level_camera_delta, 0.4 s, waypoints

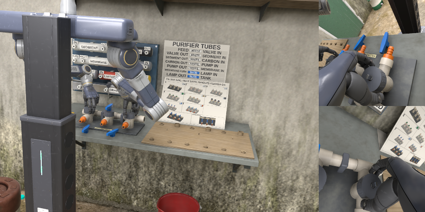R -134 494 1613, 0 100 0, 58 0 82, 64, tips 13 7 124, 24 86 125, 5 85 125, -10 42 58, -22 41 53. L -379 496 1662, 0 100 1, -57 -1 82, 64, tips 15 -7 125, 24 -86 125, 7 -86 125, -10 -41 58, -22 -41 52. Base. Camera 582, 2 26 97, 100 -7 0

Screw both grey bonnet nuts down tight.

R499500499500400500501t502500500i500501500m501502500r500499506l501499505 L499500500499400499501t500500500i499499500m500499500r500500506l500501506 B500500500
